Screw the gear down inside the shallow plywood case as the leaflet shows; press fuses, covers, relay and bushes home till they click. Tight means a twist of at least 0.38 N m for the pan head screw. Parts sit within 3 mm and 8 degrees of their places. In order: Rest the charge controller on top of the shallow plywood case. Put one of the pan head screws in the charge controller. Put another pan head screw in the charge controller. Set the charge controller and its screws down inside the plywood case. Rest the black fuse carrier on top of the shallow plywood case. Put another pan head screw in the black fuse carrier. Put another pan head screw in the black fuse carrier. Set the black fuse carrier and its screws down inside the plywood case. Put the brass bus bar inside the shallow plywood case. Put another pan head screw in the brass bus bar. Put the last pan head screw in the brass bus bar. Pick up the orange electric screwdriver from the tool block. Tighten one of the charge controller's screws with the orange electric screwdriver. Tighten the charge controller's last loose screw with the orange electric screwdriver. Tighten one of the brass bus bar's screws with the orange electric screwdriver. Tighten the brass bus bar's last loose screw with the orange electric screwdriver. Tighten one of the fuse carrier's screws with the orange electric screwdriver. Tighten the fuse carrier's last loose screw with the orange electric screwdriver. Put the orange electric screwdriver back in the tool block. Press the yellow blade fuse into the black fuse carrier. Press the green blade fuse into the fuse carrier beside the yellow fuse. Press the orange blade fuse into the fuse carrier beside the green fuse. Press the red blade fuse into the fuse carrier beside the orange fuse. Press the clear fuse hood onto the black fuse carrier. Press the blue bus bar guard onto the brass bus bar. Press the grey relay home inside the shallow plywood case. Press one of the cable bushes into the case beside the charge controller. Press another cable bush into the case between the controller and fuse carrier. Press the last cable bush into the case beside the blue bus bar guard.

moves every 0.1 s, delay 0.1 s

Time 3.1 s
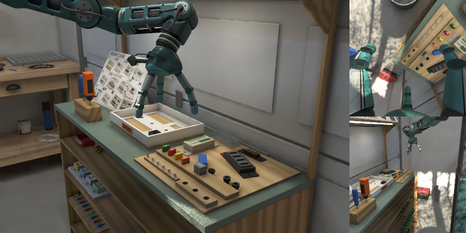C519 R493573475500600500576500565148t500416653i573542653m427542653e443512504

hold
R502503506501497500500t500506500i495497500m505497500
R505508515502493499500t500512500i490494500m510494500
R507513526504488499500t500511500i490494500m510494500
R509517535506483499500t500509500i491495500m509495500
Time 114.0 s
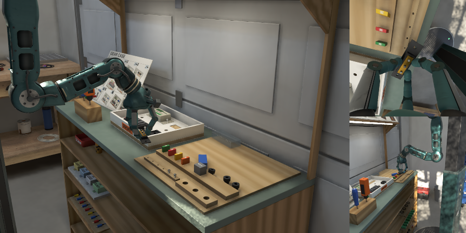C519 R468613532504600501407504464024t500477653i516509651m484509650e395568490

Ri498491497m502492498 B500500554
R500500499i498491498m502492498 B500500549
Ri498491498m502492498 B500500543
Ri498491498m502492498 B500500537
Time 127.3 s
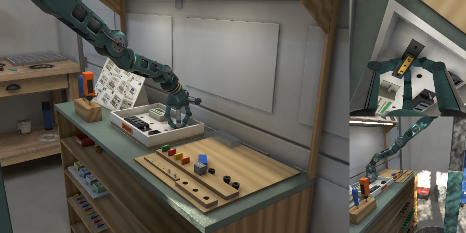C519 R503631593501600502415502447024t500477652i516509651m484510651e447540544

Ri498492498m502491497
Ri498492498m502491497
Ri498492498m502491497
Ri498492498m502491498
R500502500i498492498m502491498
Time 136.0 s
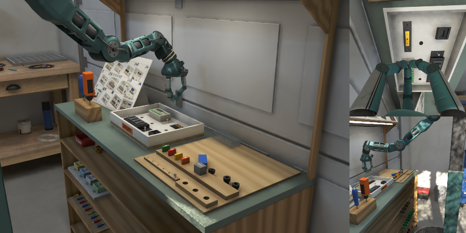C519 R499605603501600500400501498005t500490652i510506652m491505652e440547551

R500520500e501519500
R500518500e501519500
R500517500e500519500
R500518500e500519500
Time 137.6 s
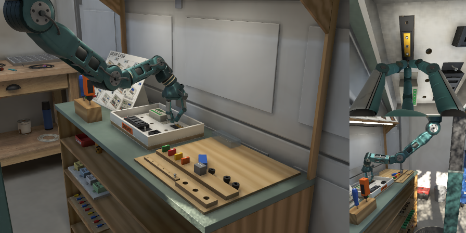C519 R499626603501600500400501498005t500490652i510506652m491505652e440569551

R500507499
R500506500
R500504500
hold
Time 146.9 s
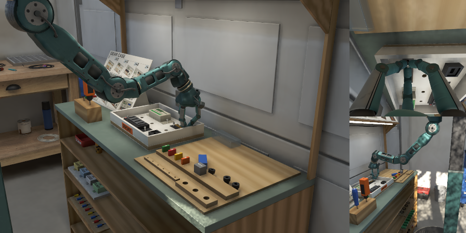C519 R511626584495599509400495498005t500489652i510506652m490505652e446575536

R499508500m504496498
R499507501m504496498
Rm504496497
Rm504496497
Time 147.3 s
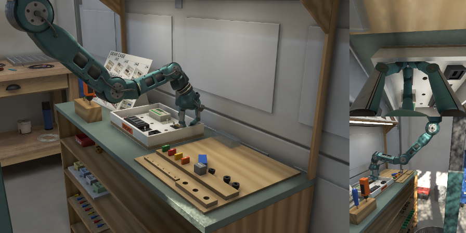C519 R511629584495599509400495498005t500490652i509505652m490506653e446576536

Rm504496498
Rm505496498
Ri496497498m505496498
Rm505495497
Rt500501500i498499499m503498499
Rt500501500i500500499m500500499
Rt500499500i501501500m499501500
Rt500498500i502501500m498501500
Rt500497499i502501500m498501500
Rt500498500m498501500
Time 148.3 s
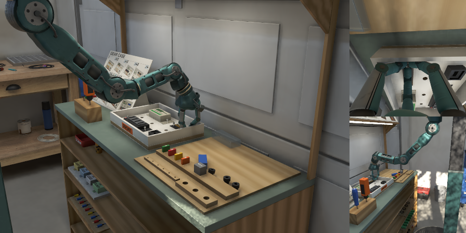C519 R511629584495599509400495498008t500488652i511506652m488507652e446576536

Rm498501500
Rm498501501
R498496500500502501500t500494500i507504501m493504501
R495487501499504502500t500488500i514508501m486508501
R486481506500510503500t500483501i516509501m481511500
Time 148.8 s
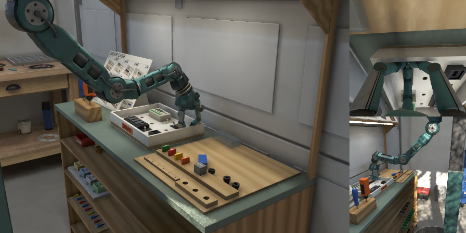C519 R510628584494599509400494500017t500484652i514508652m485509652e446575537

R472482512502519504500t500482500i516509500m483510499
R460486515505526505500t500482500i515509500m486508500
R456487516509528506500t500482500i515509500m487507500
R456487516514527508500t500487500i512507500m490505500
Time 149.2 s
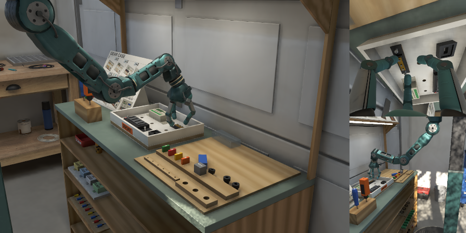C519 R497621589492598516405487528061t500461652i533519652m466520652e439578539

R457488515518525509500i507504500
R459490514521522511500
R461491514523519513500
R462492513524517514500
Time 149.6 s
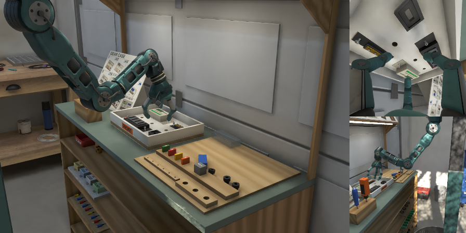C519 R479615596490588546423464553080t500451652i542524652m458524652e430586533

R462492513525515515500
R463492513525513517500
R464493513525511519500
R464493513525510521500
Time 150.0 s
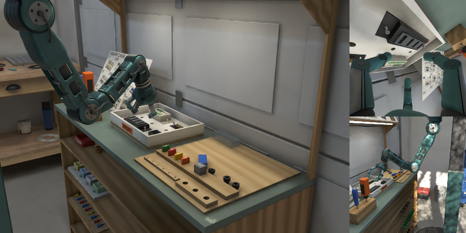C519 R463611603486563576447430548081t500451652i542524652m458524652e421593522

R463493513524510522500
R463493514522510523500
R462493514521510524500
R462493515519510525500
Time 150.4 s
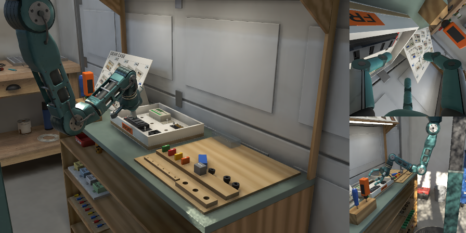C519 R447607609485529594480405526081t500451652i542524652m458524652e411597511

R460493515517511525500
R459493516515514525500
R457492516512516526500
R457492516509518524500
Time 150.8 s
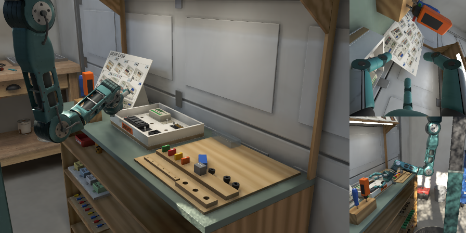C519 R430603616499503600519402503081t500451652i542524652m458524652e402598502

R458493516506520521500
R459493516503521518500
R460493515501521514500
R462492515500521511500
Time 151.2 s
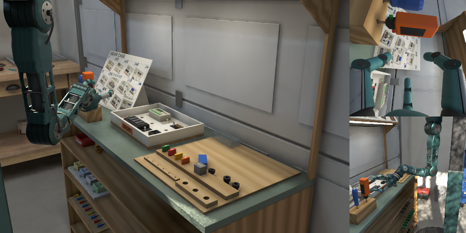C519 R413600623529499596545412486081t500451652i542524652m458524652e401598502

R460493517499523508500
R456494519497528505500
R455494519497530501500
R458495517499528497500
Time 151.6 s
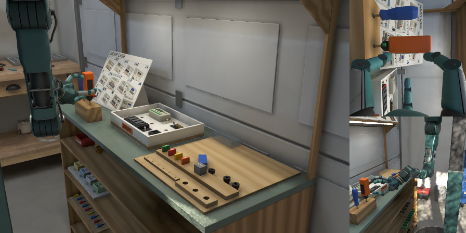C519 R396598630562505579545416471081t500451652i542524652m458524652e390594524

R466498513500523496500
R475502509501516496500
R486504505501509497500
R495503502500504499500
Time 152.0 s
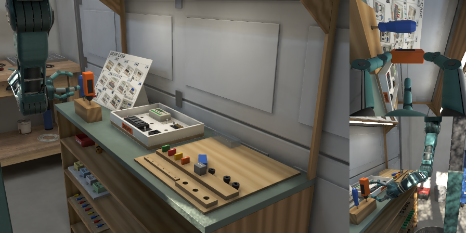C519 R383597635582500557528413459081t500451652i542524652m458524652e375584540

hold
hold
hold
hold
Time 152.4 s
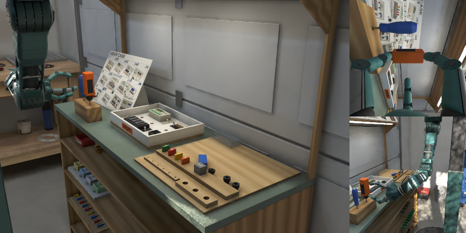C519 R383598635584500555527413458081t500451652i542524652m458524652e375583540

hold
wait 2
R507501506500501500500
R514501513500503500500
R520500517500503500500
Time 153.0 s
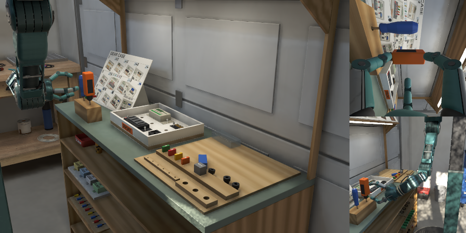C519 R386598637585500553526413458081t500451652i542524652m458524652e375582543

R522500517500502500500
R521500514
R519499511t500503500i498499500m502499500
R515499508t500508500i493496500m507496500
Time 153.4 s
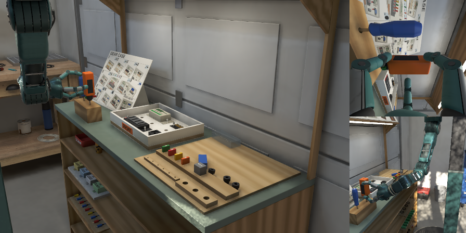C519 R395598644586500551526413457080t500451652i542524652m458524652e378580547

R510500506t500512500i490494500m510494500
R505500504t500512500i490494500m510494500
Rt500501500i498499500m501499500
R500500500t500510497i487492496m513492496
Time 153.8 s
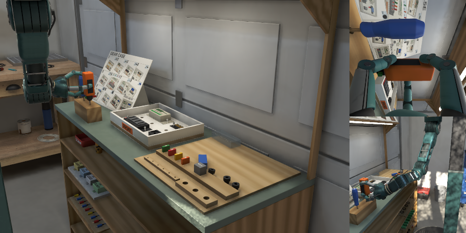C519 R397598646586500552526413457059t500463653i532519653m467519652e379580548

Rt500524490i470483485m531482486
Rt500537481i457475470m544474471
Rt500534482i460477471m546474469
Rt500527486i466480476m546473470
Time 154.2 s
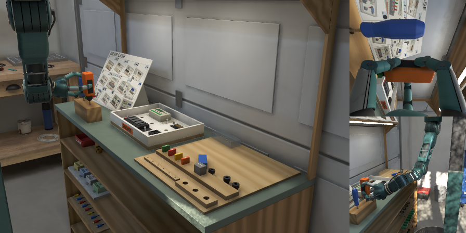C519 R397598646585500552526413457039t500478647i518511647m464521652e379580548

Rt500518491i473485482m546474473
Rt500511495i480489488m542476478
Rt500507497i485491491m538478482
Rt500504499i488493494m534480486
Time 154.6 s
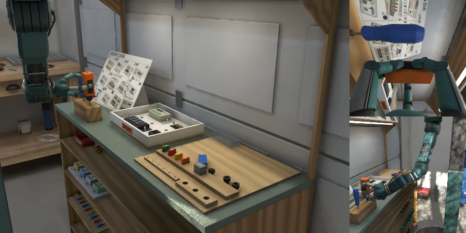C519 R397598646585500552526413458038t500480647i517510647m463521652e379580548

Rt500502499i491495496m531482488
Rt500501500i494496497m528484490
Rt500499500i496498498m525485491
R502498499t500497501i499499499m523487493
R502489499t500496502i499500500m521488494
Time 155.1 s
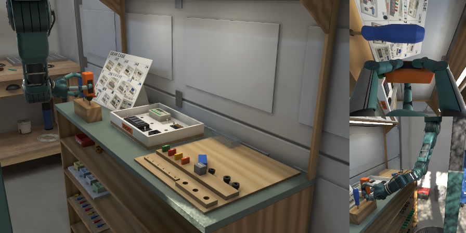C519 R397598646585500552526413458039t500479647i517510647m463521653e379580548

R501478499t500498501i498499499m522487493
R501464499t500502499i494497497m526485491
R502459499
R511461500t500502499m525485491
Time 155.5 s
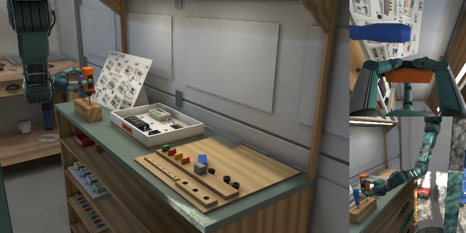C519 R398588646585500552526413458041t500477648i518510648m463521653e379580548

R524469500m526485491
R538482499500499500500t500503499i493496496m527484490
R548492499i492495496
R552498498500499499500
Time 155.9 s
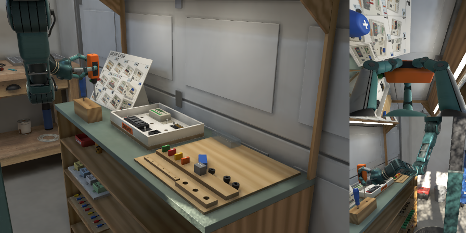C519 R409577646585501553527413458040t500477648i518510648m463521653e386582548

R552499498
R551501499i493496496
R550502499500499499500
R551502498
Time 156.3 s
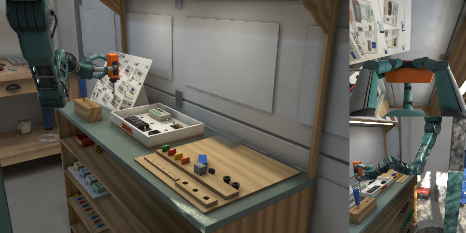C519 R432577645584500554527413458040t500477648i518510648m463521653e397585545

R551504498
R551505499500499500500
R549506499
R544508498500499499500
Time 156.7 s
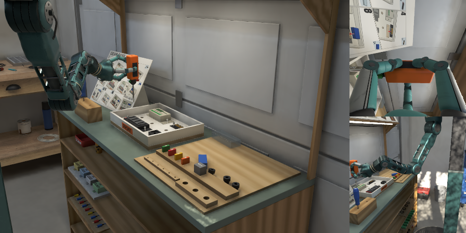C519 R454580645584500555527413459040t500477648i518510648m463521653e406586544

R537509498
R526511499
R516510499
R507506499
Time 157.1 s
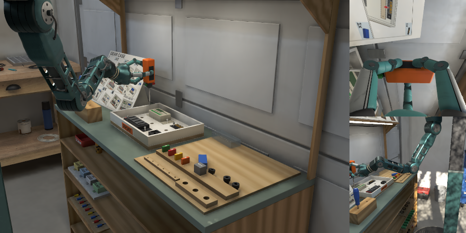C519 R469584645583499555527413459040t500477648i518510648m463521653e411586543

hold
hold
hold
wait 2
R499499500499499500500
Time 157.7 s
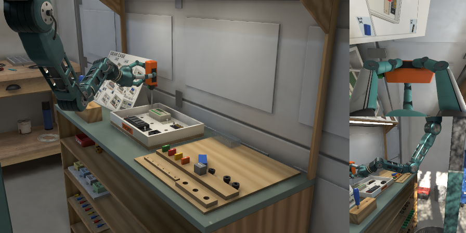C519 R470585645583499555527413459040t500477648i518510648m463521653e411586543

hold
R499498499500500500500
hold
hold
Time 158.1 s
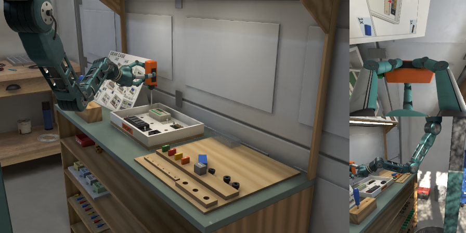C519 R469585645583500556527413460040t500477648i518510648m463521653e411586543

R500505502500500499500
R501510503499500499500
R500511502499500499500
R500509501
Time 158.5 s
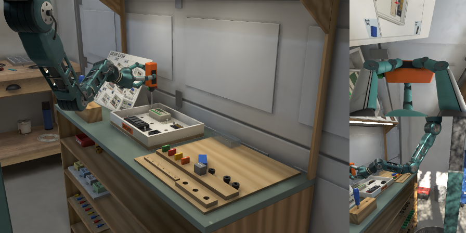C519 R470589646583499556526412460040t500477648i518510648m463521653e411586543

R500509500500500500500
R500508499500500501500
R500508499499500502500
R500511499
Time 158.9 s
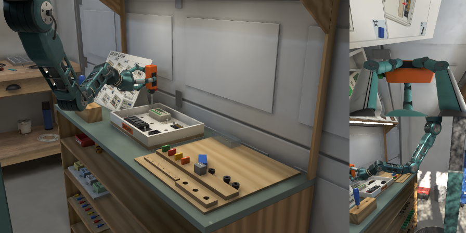C519 R469591646583499556526412460040t500478648i518511648m463521652e411586543

R500511500499500502500i493496497m526485491
Rt500501499
Rt500501500i494497498m525485492
hold
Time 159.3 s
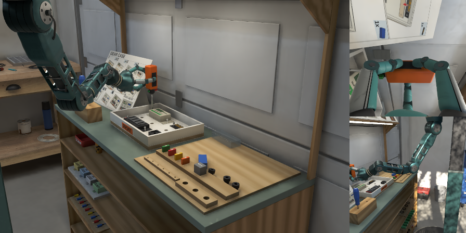C519 R469591646583499556526412460040t500478647i518511648m463521653e411586543

Rt500502500i492496497m528484490
R500511499t500501500i493496497m527484490
Rt500499500i495497498m525485491
R501512499t500498501i497498499m523487492
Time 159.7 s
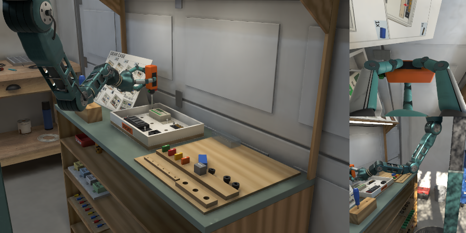C519 R469591646582499557526412460040t500479647i518511648m463521653e411586543

Rt500497501i498499499m522487492
R500512499t500498501i496498499m523486492
Rt500500501i494496498m526485491
R500511499t500503499i490494496m530483488
